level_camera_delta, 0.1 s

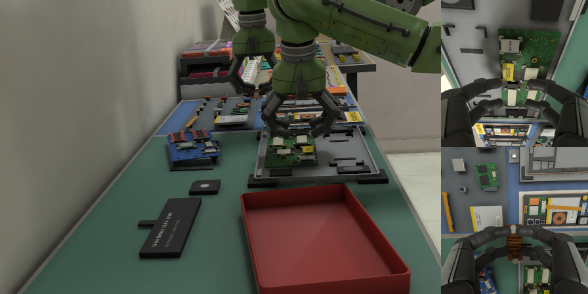R 62 247 1208, 1 100 6, 99 0 -12, 6, tips 18 -12 130, 18 10 130, -18 16 130, -18 -16 130. L 123 280 977, 1 97 23, -100 -1 9, 37, tips 18 27 131, 18 -27 131, -18 -26 130, -18 26 130. Base. Camera 324, -2 29 96, 100 8 0

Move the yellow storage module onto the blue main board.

R500500500500500500494t500514489i500478483m500477486r500524485 L513505496500503500501t500500500i500500500m500500500r500500500 B500500500
